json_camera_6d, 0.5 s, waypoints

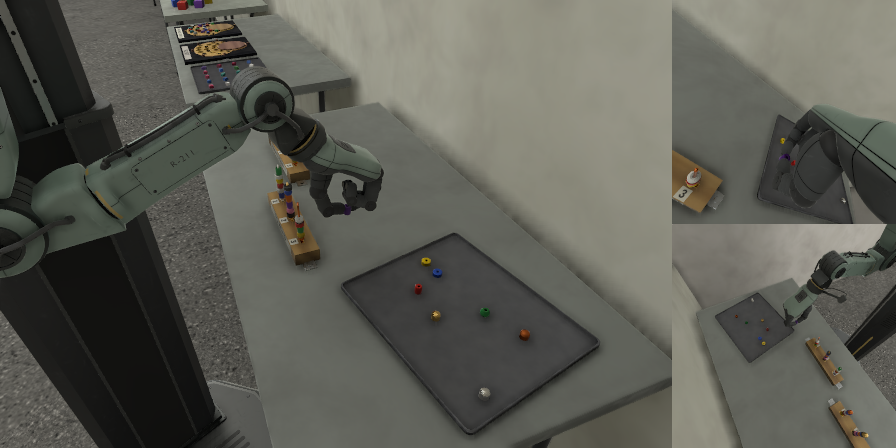R 21 -19 767, 4 79 61, 94 -24 25, 0, tips 22 41 129, 25 68 131, 8 53 78, -13 50 69. Base. Camera 594, -3 -79 -61
{"arm": {"position": [0.021, -0.019, 0.767], "rotation": [-0.344, -0.560, 0.754, 0.938, -0.236, 0.252], "gripper": 0.000, "thumb": [0.022, 0.041, 0.129], "index": [0.025, 0.068, 0.131], "middle": [0.008, 0.053, 0.078], "ring": [-0.013, 0.050, 0.069]}, "base": [0.000, 0.000, 0.000]}

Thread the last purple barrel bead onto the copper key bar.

{"arm": {"position": [-0.057, -0.049, 0.818], "rotation": [-0.349, -0.563, 0.749, 0.936, -0.237, 0.259], "gripper": 0.000, "thumb": [0.023, 0.044, 0.127], "index": [0.026, 0.065, 0.129], "middle": [0.008, 0.053, 0.078], "ring": [-0.013, 0.050, 0.070]}, "base": [0.000, 0.000, 0.000]}
